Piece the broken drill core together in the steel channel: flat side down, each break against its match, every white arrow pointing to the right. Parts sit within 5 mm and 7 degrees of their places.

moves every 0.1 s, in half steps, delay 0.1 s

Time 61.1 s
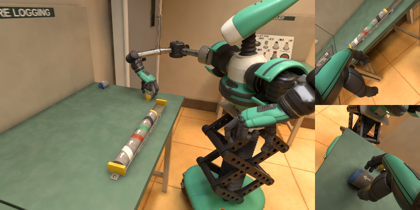C527 R492611506500600500590500457054t515511624i524580625m506581626r490540566l478539560e533559564 L566579354500600500590500456068t515495625i524412626m506411625r490460566l478461559e665549358

R500512500t500504500i500495500m500494500
R500506500t500504500i500495500m500495500
Rt500504500i499500500m500499500
Rt500504500i500501500
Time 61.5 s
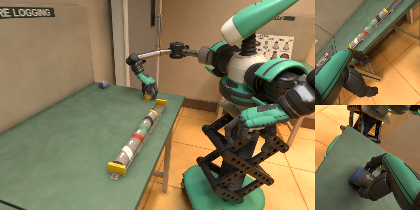C527 R493613506500600500590500457046t515516625i524577625m506576626r490540566l478539560e533559564 L566579354500600500590500456068t515495625i524412626m506411625r490460566l478461559e665549358

Rt500501500i500499500m500498500
Rt501510498i500493499m500492498r500500499l501501499
Rt502521496i499487498m500487496r500500497l501500497
Rt502528493i498485497m500484495
Rr500500497l501500497
Rt502529493i499485497m499484496r500500497l501501497
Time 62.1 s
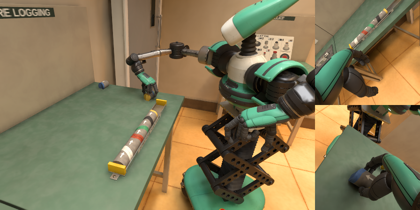C527 R492613506500600500590500457041t515518624i523575625m506574625r490540563l479539557e533559564 L566579354500600500590500456068t515495625i524412626m506411625r490460566l478461559e665549358

R500496500
R500480500r500500497l500500498
R500460500m500485495r500501497l500500498
R500434500
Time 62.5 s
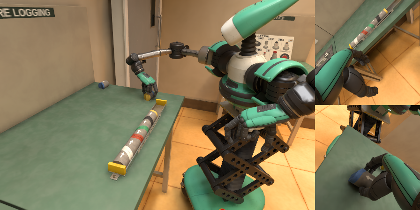C527 R492611506500600500590500457041t515518624i524574625m506574626r490540560l479540554e533558564 L566579354500600500590500456068t515495625i524412626m506411625r490460566l478461559e665549358

R503420498e498472497
R503428488500498500500r500501498l500501498e497472492
R506450472e490480485
R512474447500494500500e484488474
